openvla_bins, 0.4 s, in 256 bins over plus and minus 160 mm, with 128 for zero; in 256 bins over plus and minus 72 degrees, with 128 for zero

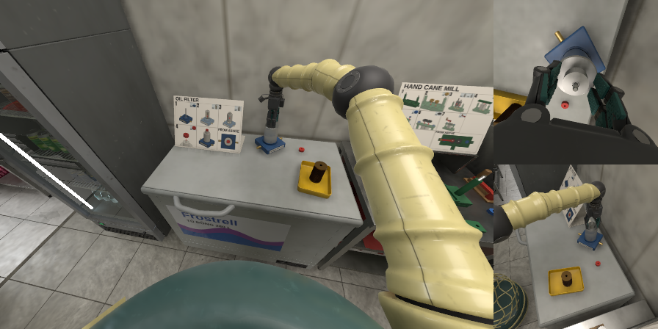R 146 -245 932, 1 72 70, 32 -66 68, 59. Camera 657, 0 -71 -70

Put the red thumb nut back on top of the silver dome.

128 119 118 128 128 128 134
